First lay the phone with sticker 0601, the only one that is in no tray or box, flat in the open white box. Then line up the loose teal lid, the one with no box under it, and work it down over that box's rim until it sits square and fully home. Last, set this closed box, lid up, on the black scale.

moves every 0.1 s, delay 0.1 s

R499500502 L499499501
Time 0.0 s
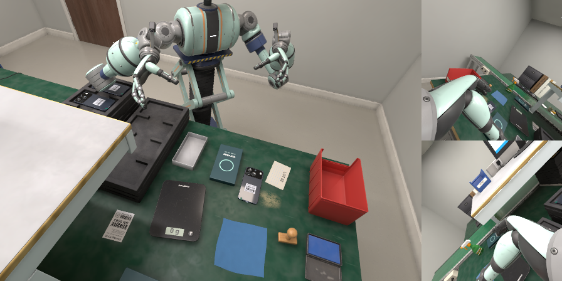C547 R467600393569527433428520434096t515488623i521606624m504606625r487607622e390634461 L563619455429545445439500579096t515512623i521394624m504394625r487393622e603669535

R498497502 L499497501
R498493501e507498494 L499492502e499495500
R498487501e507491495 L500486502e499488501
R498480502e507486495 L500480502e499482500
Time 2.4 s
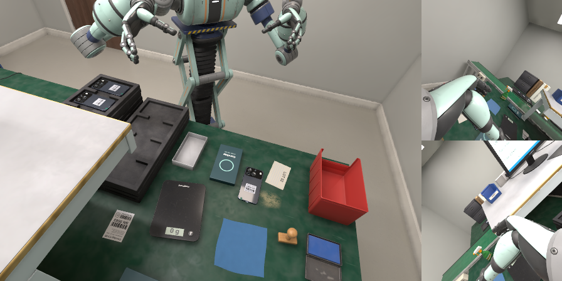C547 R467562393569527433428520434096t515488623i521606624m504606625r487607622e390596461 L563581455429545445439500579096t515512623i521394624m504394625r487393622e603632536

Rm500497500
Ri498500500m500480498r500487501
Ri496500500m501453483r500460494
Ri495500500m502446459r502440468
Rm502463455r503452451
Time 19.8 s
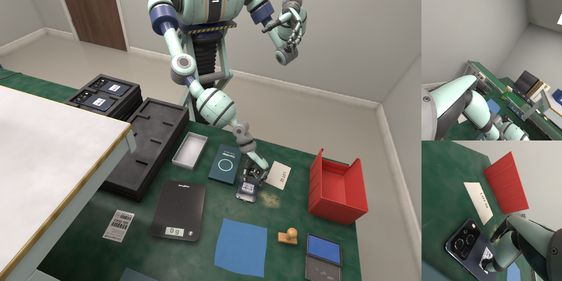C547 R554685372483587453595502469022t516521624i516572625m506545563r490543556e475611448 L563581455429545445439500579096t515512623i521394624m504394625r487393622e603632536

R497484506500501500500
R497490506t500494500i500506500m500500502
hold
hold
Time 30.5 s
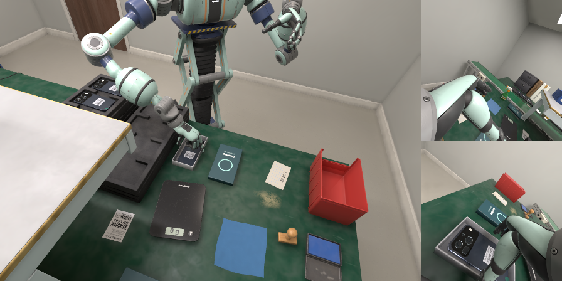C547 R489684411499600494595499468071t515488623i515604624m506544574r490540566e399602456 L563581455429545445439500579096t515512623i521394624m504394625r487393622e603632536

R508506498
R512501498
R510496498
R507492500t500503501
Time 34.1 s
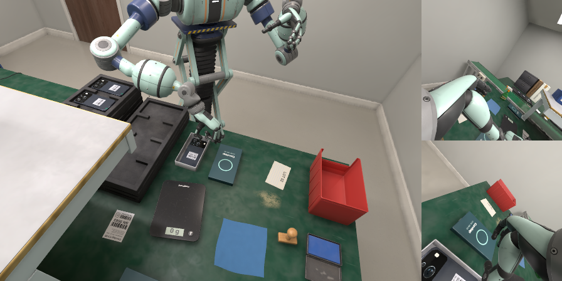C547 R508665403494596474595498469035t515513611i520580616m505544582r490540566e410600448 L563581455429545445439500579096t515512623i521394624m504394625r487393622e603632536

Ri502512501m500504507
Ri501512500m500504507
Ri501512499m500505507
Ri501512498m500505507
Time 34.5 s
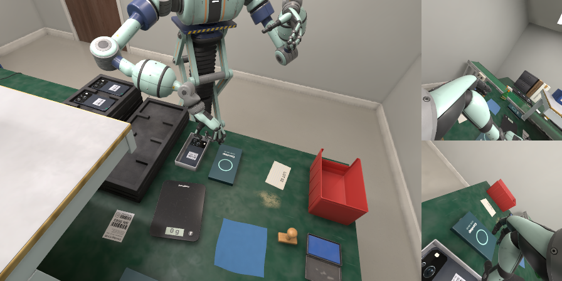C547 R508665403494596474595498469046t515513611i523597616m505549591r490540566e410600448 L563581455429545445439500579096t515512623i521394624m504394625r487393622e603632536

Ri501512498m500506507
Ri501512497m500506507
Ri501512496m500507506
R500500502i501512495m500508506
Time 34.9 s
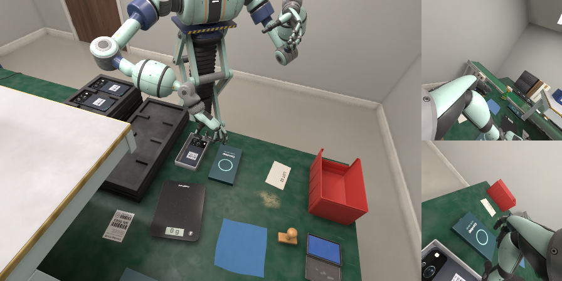C547 R508665403494596474595498469058t515513611i524613613m505557601r490540566e410600448 L563581455429545445439500579096t515512623i521394624m504394625r487393622e603632536

R503503501499500501500i501511495m500508506
R506506499497500501500i501509496m500508505
R509509498496499501500i501506497m500509505
R510510497495499502500i500505498m500509505
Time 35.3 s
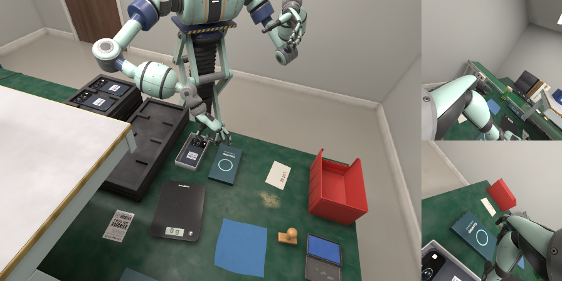C547 R510667402493595470595498470069t515512611i525626607m505568608r490540566e412602448 L563581455429545445439500579096t515512623i521394624m504394625r487393622e603632536

R512511496494500502500i500504499m500510504
R511512497495500502500i500503499m500510504
R510511498495499501500i500504499m500511503
R509510498495499501500i500504498m500511502
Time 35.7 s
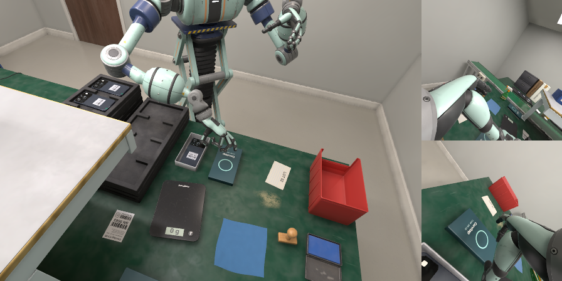C547 R516672399491592463596498471079t515513611i525631605m505581614r490540566e418607447 L563581455429545445439500579096t515512623i521394624m504394625r487393622e603632536

R507509498496500501500i500504498m499511502
R506509499497500501500i501504497m499511501
R505511499497500501500i501504498m500512500
R505512500497500501500i501503498m500512500
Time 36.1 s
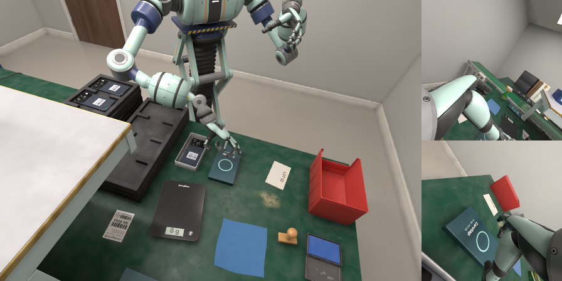C547 R519677398489590458596498471089t515512611i526637602m504596615r490540566e422611447 L563581455429545445439500579096t515512623i521394624m504394625r487393622e603632536

R504512500i500503498m500512499
R504511500499499500500i500504497m500512498e516505497
R502511500m500511498e515504497
R501510501499500500500i500503497
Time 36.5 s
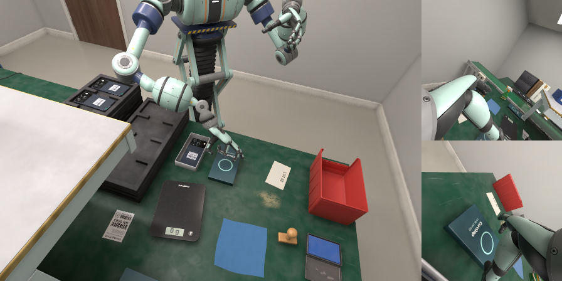C547 R520683397489589456596498472096t515512611i526642599m505612614r490540566e425613448 L563581455429545445439500579096t515512623i521394624m504394625r487393622e603632536

R502509501m500505500
R502508501m500504501
R500505502m500504501
Rm500504501
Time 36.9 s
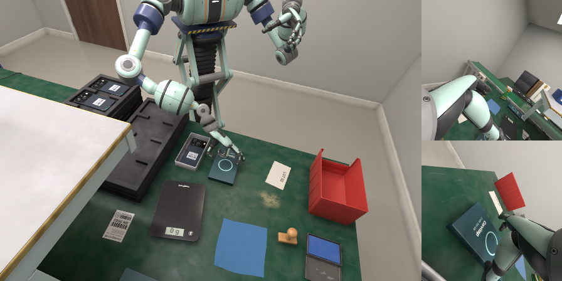C547 R521686397489589456596498471096t515512611i526643597m504619614r490540566e427616448 L563581455429545445439500579096t515512623i521394624m504394625r487393622e603632536

Rm500504500
Rm500504500
R499500501m500504500
R499505501m500504500
R499509502m500504500
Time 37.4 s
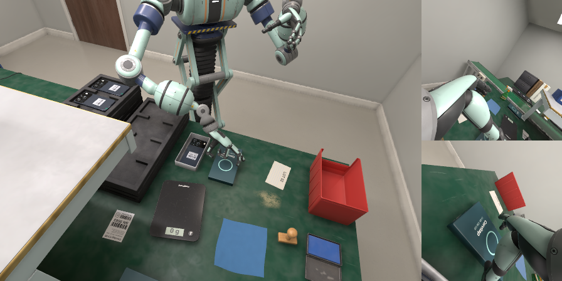C547 R521687397489589456596498471096t515512611i526643597m504626615r490540566e427616449 L563581455429545445439500579096t515512623i521394624m504394625r487393622e603632536

R500511502m500504499
R501511501m500504499
R503508501m500504499
R503506501500500501500
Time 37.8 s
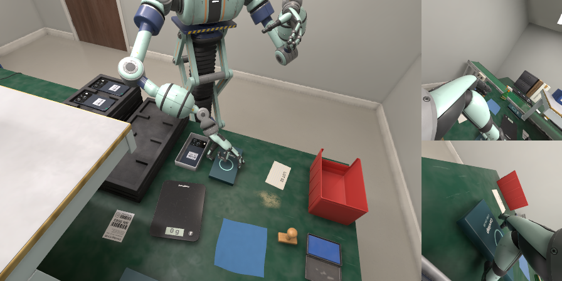C547 R522691396490589456596497471096t515512611i526643597m503632612r490540566e429619450 L563581455429545445439500579096t515512623i521394624m504394625r487393622e603632536

R502505501m503500502
Rm503500502
Rm501503500
Rm499505498
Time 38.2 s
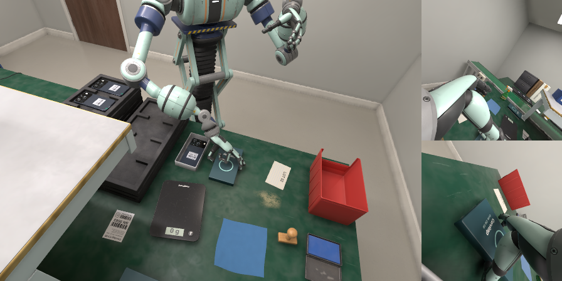C547 R523693396489589456596498471096t515512611i526643597m506634614r490540566e430619450 L563581455429545445439500579096t515512623i521394624m504394625r487393622e603632536

Rm499506497
Rm499505497
Ri499496505m499488507
Ri498496505m499488507
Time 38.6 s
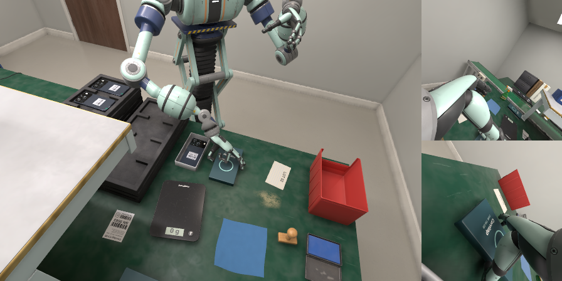C547 R523693396489589456596498471096t515512611i526642598m505637613r490540566e430619449 L563581455429545445439500579096t515512623i521394624m504394625r487393622e603632536

Ri497492508m499488507
Ri498490509m499487506
Ri499490509m498487505
Ri500489508m499487505
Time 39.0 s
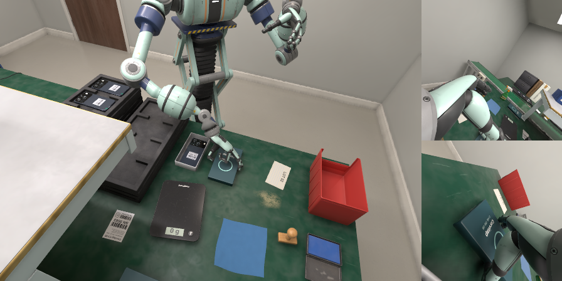C547 R523692396489589456596498471096t515509611i523633608m503625620r490540566e430619449 L563581455429545445439500579096t515512623i521394624m504394625r487393622e603632536

Ri500489508m500487505
Ri501491506m501487504
Ri501494504m501487504
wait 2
R496488502
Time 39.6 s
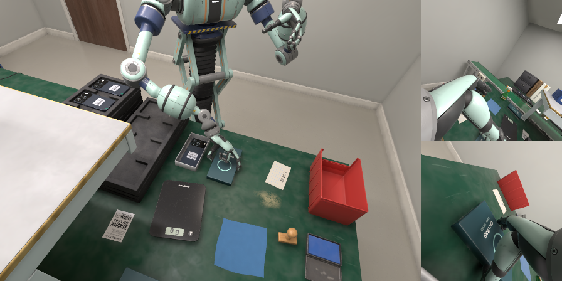C547 R523692396490589456596497472096t516507612i523628611m503621621r490540566e430619449 L563581455429545445439500579096t515512623i521394624m504394625r487393622e603632536

R494475503
R493463505501500500500
R488460508502500500500
R477465512504500501500e482476495
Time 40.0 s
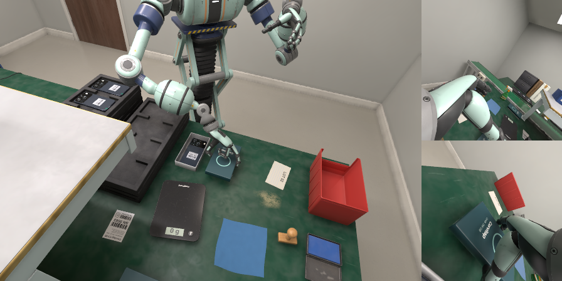C547 R520681397489589456596498471096t516506612i524627612m503620622r490540566e423612448 L563581455429545445439500579096t515512623i521394624m504394625r487393622e603632536

R466475517506501501500e474477500
R458487520507501500500e470481506
R454496522508500500500
R457502521507500500500
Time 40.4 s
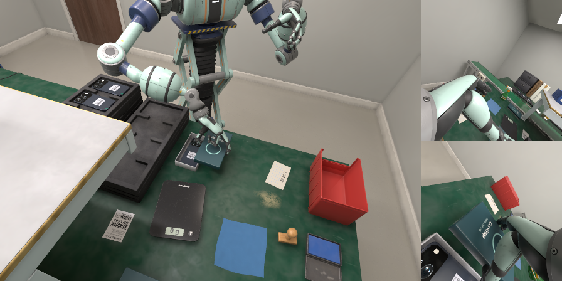C547 R505672404488593464596501471096t516506612i524627612m503620622r490540566e407602451 L563581455429544445439500579096t515512623i521394624m504394625r487393622e603632536

R462506518506501501500
R473509514
R484510509502500500500
R492507505
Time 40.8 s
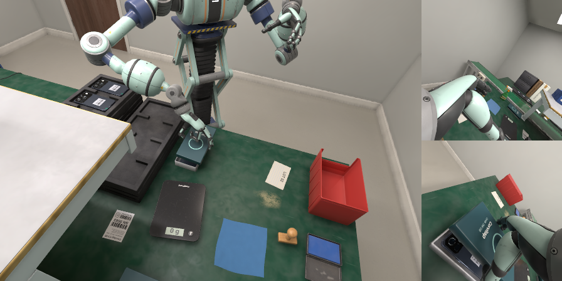C547 R490675410487595471596504471096t516506612i524627612m503620622r490540566e397599456 L563581455429545445439500579096t515512623i521394624m504394625r487393622e603632536

R497502502
hold
hold
R500506500500500502500
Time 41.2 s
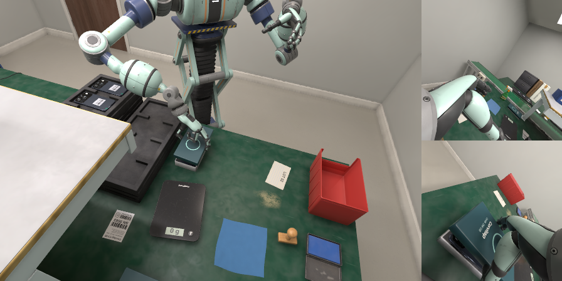C547 R489676411487595471596504471096t516506612i524627612m503620622r490540566e397599456 L563581455429545445439500579096t515512623i521394624m504394625r487393622e603632536

R499511499499499503500
R499508500499499502500
hold
hold
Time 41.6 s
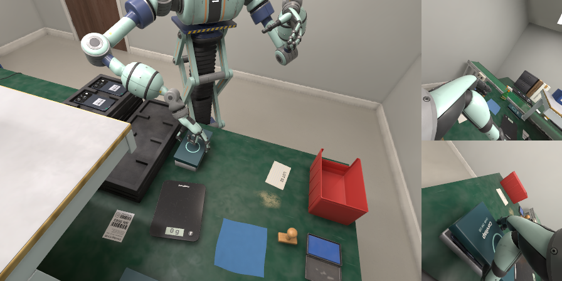C547 R489680410485594470596506472096t516506612i524627612m503620622r490540566e399601456 L563581455429545445439500579096t515512623i521394624m504394625r487393622e603632536

hold
R500501501
R500503501500500499500
R499506501
R499507501
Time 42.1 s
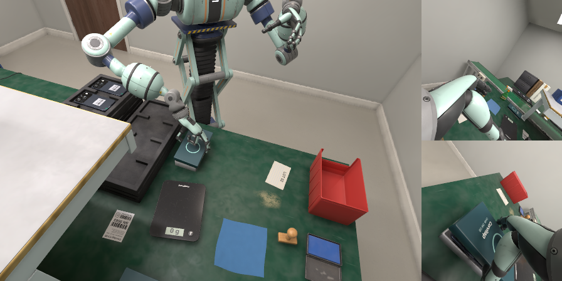C547 R489681410486595471596506472096t516506612i524627612m503620622r490540566e399602456 L563581455429545445439500579096t515512623i521394624m504394625r487393622e603632536

R500505502
R500501503
R498500506
R496500508
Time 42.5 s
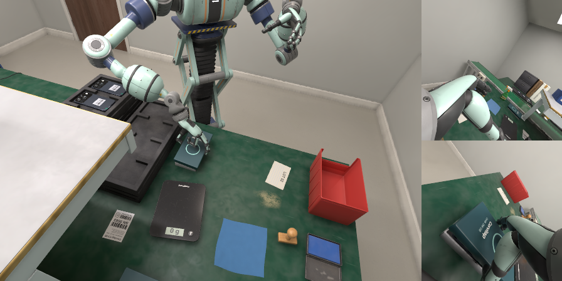C547 R489682410486594470596505471096t516506612i524627612m503620622r490540566e399602456 L563581455429545445439500579096t515512623i521394624m504394625r487393622e603632536

R497500507
hold
R500502502
R500504502499500500500
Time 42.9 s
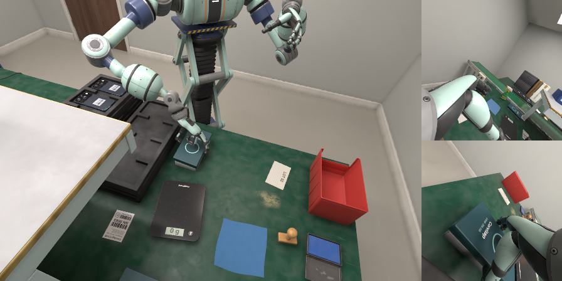C547 R488683412486594470596505471096t515506612i524627612m503620622r490540566e398603457 L563581455429545445439500579096t515512623i521394624m504394625r487393622e603632536

R499505502
R499506502499500500500
R499506502497500499500
R499505502496500498500
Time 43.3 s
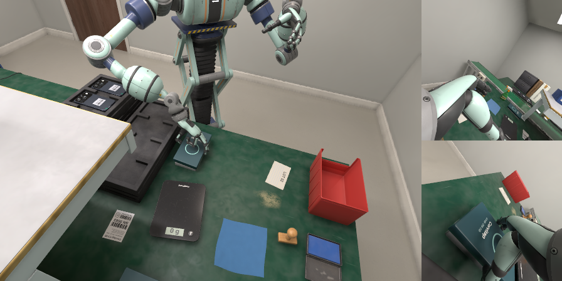C547 R488686411486594469596505471096t515506612i524627612m503620622r490540566e398605457 L563581455429545445439500579096t515512623i521394624m504394625r487393622e603632536

R499505503496500497500
R499505503496500497500
R498506503496500497500
R498505502497500497500
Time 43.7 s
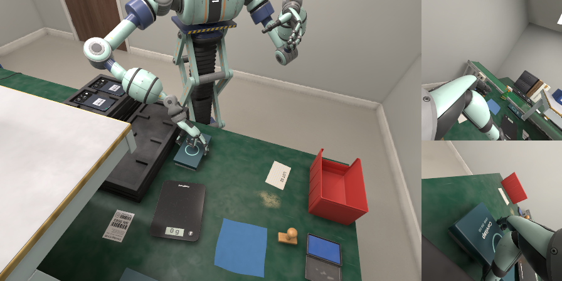C547 R488688412490593463596499471096t515506612i524627612m503620622r490540566e397607460 L563581455429545445439500579096t515512623i521394624m504394625r487393622e603632536

R499503502498500498500
R499502502
hold
hold
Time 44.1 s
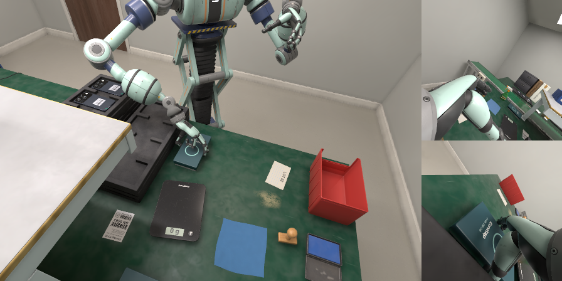C547 R488689412493592461596495471096t515506612i524627612m503621622r490540566e396608461 L563581455429545445439500579096t515512623i521394624m504394625r487393622e603632536

R507501496
R516501490
R522501487
R523501485
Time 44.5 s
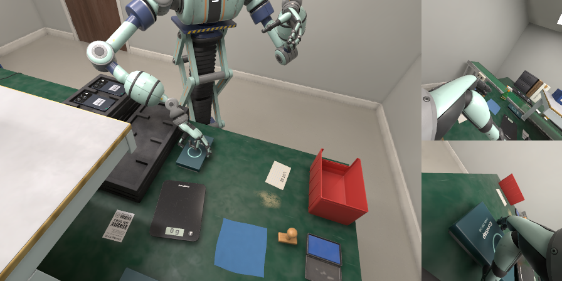C547 R493689408493592461596496471096t515506612i524626613m503620622r490540566e401610458 L563581456429545445439500579096t515512623i521394624m504394625r487393622e603632536

R524501484e532506481
R524501485e533504481
R521501487
R515502491
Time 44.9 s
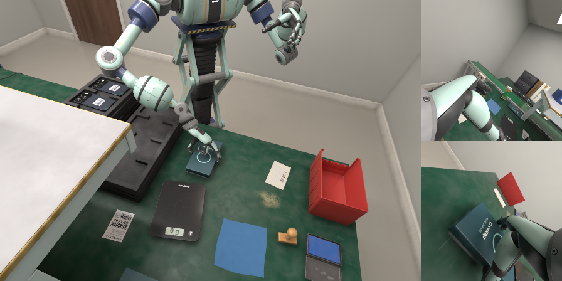C547 R503689402493592461596495471096t515505612i524626613m503620622r490540566e411612453 L563581455429545445439500579096t515512623i521394624m504394625r487393622e603632536

R508501495
hold
hold
hold
Rt500501500i502505496m500513494
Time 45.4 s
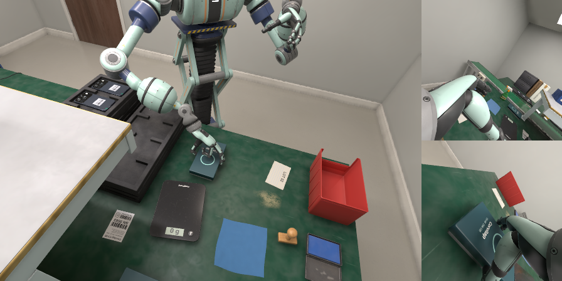C547 R505689400493592461596495471096t515505612i524626613m503620622r490540566e413612452 L563581455429545445439500579096t515512623i521394624m504394625r487393622e603632536

Ri503504496
Ri504504496m501513494
Rt500501500i502504496m500512492
Rt500501500i500506494m500512492
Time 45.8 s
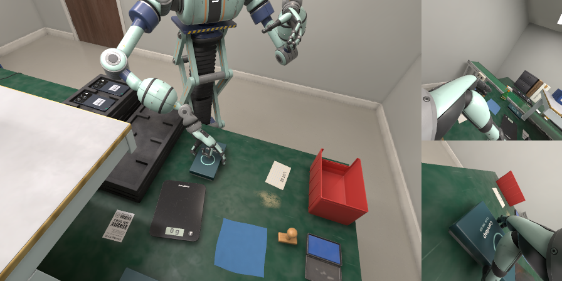C547 R505689400492592461596496471096t515505612i527632608m503636614r490540566e413612452 L563581455429545445439500579096t515512623i521394624m504394625r487393622e603632536

Ri499507493m500509493
Ri499507493m500506496
Ri500507492m500504497
Rm500503498
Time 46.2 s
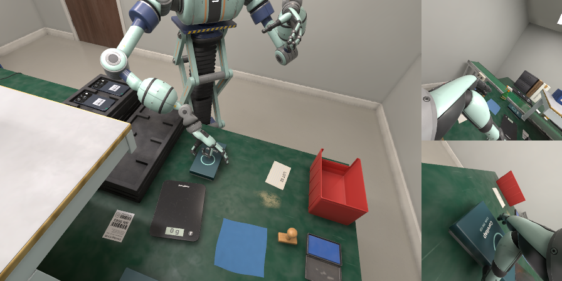C547 R505689400492592461596496471096t515505612i526641598m503647606r490540566e413612452 L563581455429545445439500579096t515512623i521394624m504394625r487393622e603632536

Rm500503498
Ri500501499m500503498
Rm500503498
Rm500503498
R500500502499500499500m500502498
R499500503497500497500m500501499
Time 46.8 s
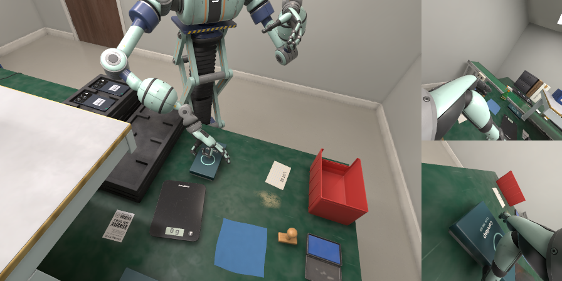C547 R505689400492592461596496471096t515505612i527643595m503652602r490540566e413613452 L563581455429545445439500579096t515512623i521394624m504394625r487393622e603632536

R498501503496501496500
R497501503495502495500
R497501503495502496500
R497501503496501497500
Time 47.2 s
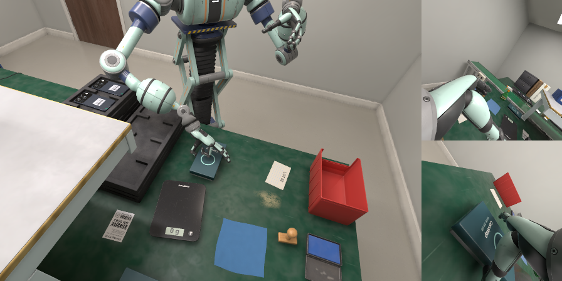C547 R505690400497590456595488470096t515506612i527643595m503653602r490540566e410617456 L563581455429545445439500579096t515512623i521394624m504394625r487393622e603632536

R499502502497501497500i500500501
R500504502i500499502m501500500
R502504501
R503503500i500500501
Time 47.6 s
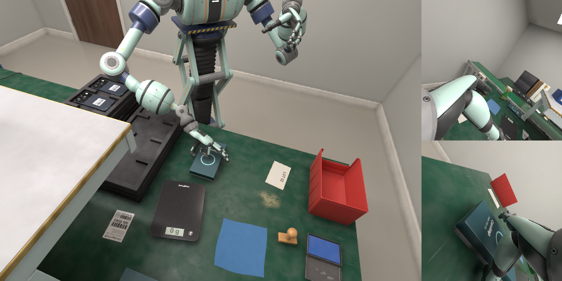C547 R505691400500588453594484469096t515506612i527643596m504653602r490540566e410619458 L563581455429545445439500579096t515512623i521394624m504394625r487393622e603632536

R504502500
R504500500
R503500500t501500500
R502500501
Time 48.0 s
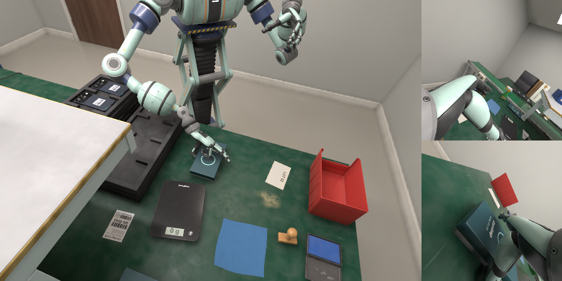C547 R506691400499588453594484469096t514505611i527643597m504653602r490540566e411620458 L563581455429545445439500579096t515512623i521394624m504394625r487393622e603632536

hold
hold
Ri499496505m500489510
Ri497497505
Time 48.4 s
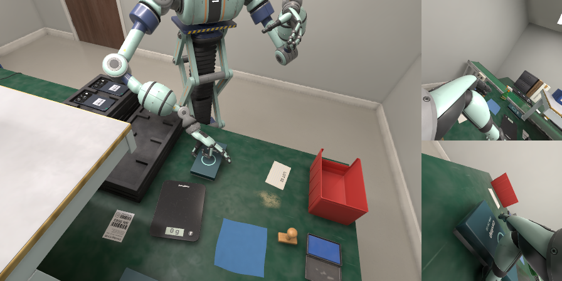C547 R507692400499588453594484469096t514504611i527642598m504650605r490540566e411620458 L563581455429545445439500579096t515512623i521394624m504394625r487393622e603632536

Ri497492508m499489510
Ri499490509m499488508
Ri500490509m499488508
Ri500489508m500487507
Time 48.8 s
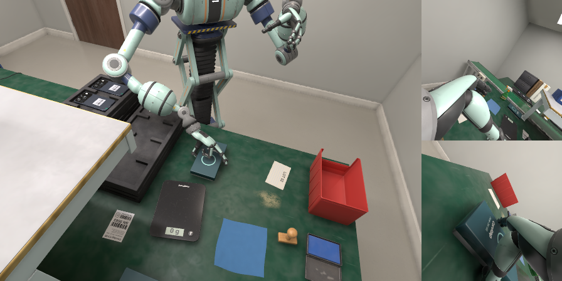C547 R507691400500588453594484469096t515504612i524632609m503633618r490540566e411620458 L563581455429545445439500579096t515512623i521394624m504394625r487393622e603632536

Ri500489508m500487506
Ri501489508m500487506
Ri501488507m500487505
Rt500502500m500486504
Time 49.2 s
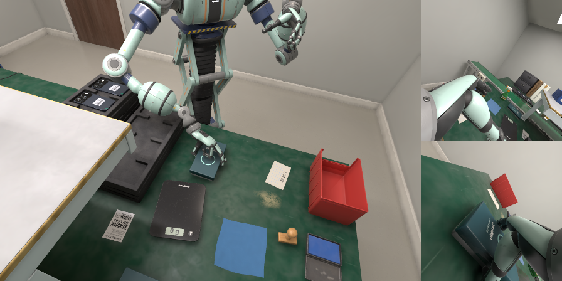C547 R508691400501588453594483469096t515503612i523627613m503617626r490540566e411620458 L563581455429544445439500579096t515512623i521394624m504394625r487393622e603632536

Rm500486503
Rt500504499i502492505m500486503
Rm500486503
R496502501
R497501501t499505499m500486502
hold
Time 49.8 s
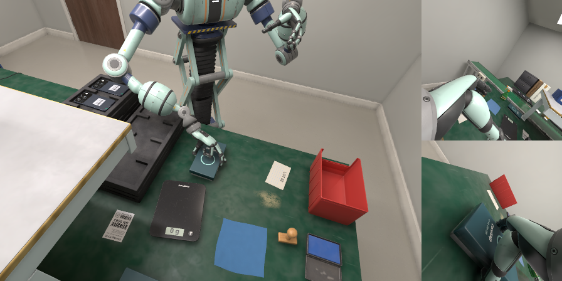C547 R508690400501588453594482470096t516502612i524624615m503611627r490540566e411620458 L563581455429544445439500579096t515512623i521394624m504394625r487393622e603632536

Ri501494503
hold
hold
Rt499504499i498488506m500490501
Rm500489502
Ri499490506
Ri500491505m501490501
Ri501492505
hold
hold
R497501501m500489502
Ri500491505
hold
Rt498505499i500490505
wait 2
R498500501i501492504m500488502
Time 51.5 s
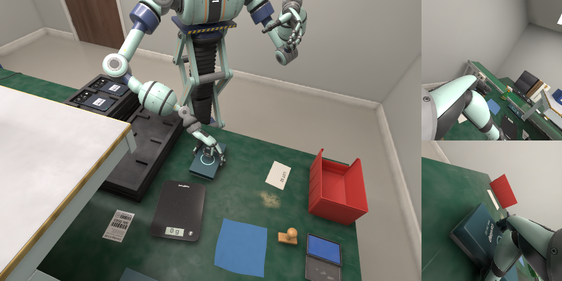C547 R508690400501588453594483469096t516501613i523620617m503610627r490540566e412620457 L563581455429544445439500579096t515512623i521394624m504394625r487393622e603632536

R498498501
R498497501i501492504
R499497500
R500496501
R501495502i501493504
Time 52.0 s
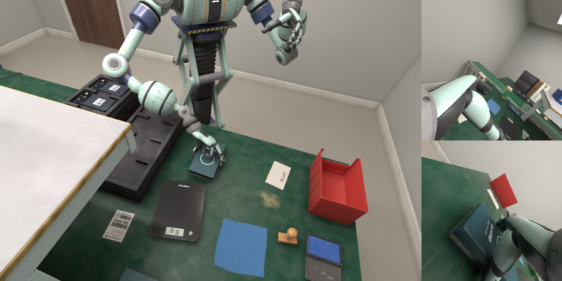C547 R508690399500588453594484469096t516501613i523619618m504609627r490540566e412619457 L563581455429545445439500579096t515512623i521394624m504394625r487393622e603632536

R500494502
R499493502i501492504
R498491502t498506499
R498488502
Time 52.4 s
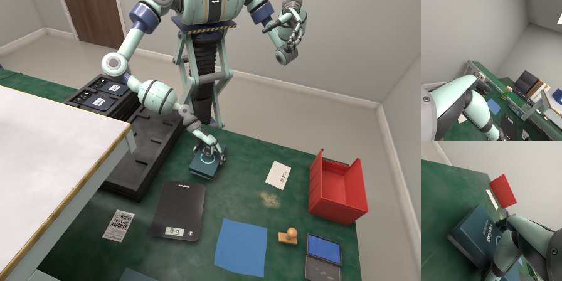C547 R508688399500588453594484469096t516501613i525619618m503609627r490540566e411618457 L563581455429545445439500579096t515512623i521394624m504394625r487393622e603632536

R499486502i500494503m500488502
R500485502i500494503
R500488502
R499491502i500493503
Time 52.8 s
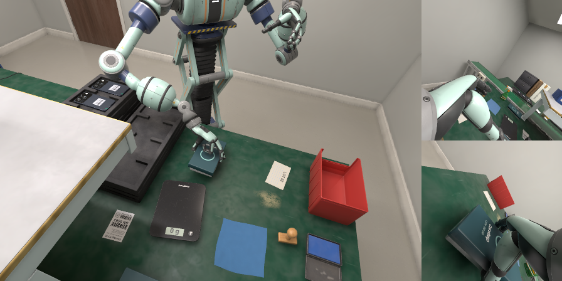C547 R508682399500588453594484469096t516501613i525618618m503609627r490540566e409615456 L563581455429545445439500579096t515512623i521394624m504394625r487393622e603632536

Ri501493504
Rm500487502
R500498502
Ri500491504
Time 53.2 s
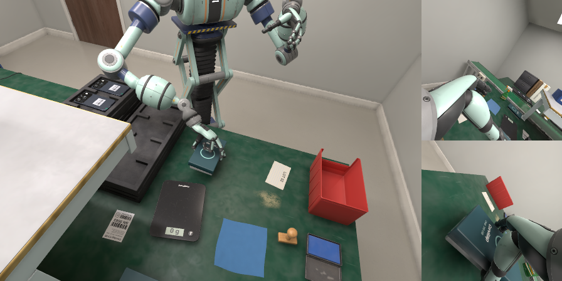C547 R507681399500588453594484469096t516500613i526619618m504609627r490540566e409615456 L563581455429545445439500579096t515512623i521394624m504394625r487393622e603632536

R499497501t499507499
R497490496500504499500i500493504
R494484489500509499500m500487502
R491484484500514499500
